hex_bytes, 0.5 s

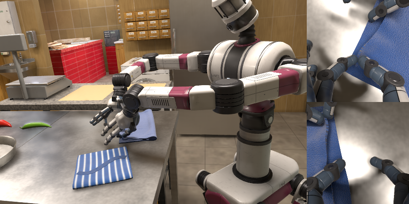R -217 463 1035, -17 81 -56, -98 -17 6, 40, tips 0 -30 145, 23 102 129, 0 28 146, -23 103 129. L -166 458 941, -34 84 42, 88 12 46, 0, tips 0 9 146, 23 -78 145, 0 -8 148, -23 -77 145. Camera 446, -3 32 95, 100 8 0

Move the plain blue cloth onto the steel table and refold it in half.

800800800800800800AAB80080080080080080080080080080080080080B78E7F38697FE846FFF800800800800800800800800800800800800
